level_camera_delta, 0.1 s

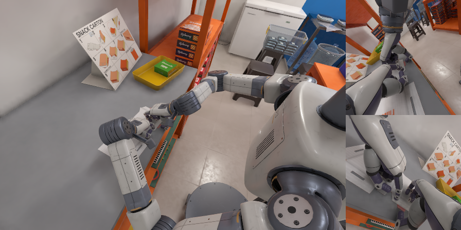R -9 581 480, -6 100 4, -88 -7 46, 29, tips 16 16 107, 16 77 107, 6 43 74, -10 40 66, -22 39 59. L -57 579 401, 4 99 10, -38 10 -92, 0, tips 33 -78 95, 29 -112 120, 5 -40 64, -10 -37 59, -22 -38 55. Base. Camera 579, 8 72 68, 99 -11 0

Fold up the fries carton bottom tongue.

R493503504t501499500i500500500m500500500r500499499l500500499 L500510501498500500500t500500500i500503501m500500500r500500500l500500500 B500500500
